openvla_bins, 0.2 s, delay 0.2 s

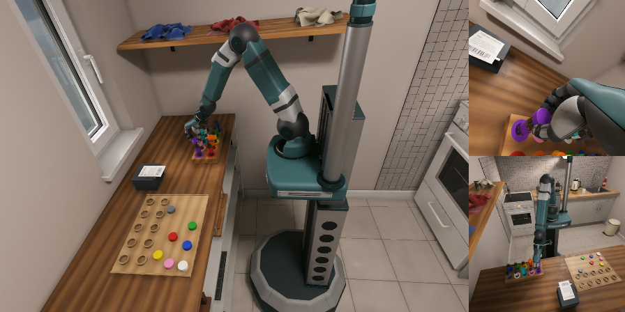R -199 -84 1301, 10 78 62, -84 -27 48, 29, tips 15 24 125, 21 68 125, 4 67 126. Base. Camera 870, -10 -78 -62

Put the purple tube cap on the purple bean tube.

128 129 129 128 128 128 38 128 128 128 128 128 128 128 128 128 128 128 128
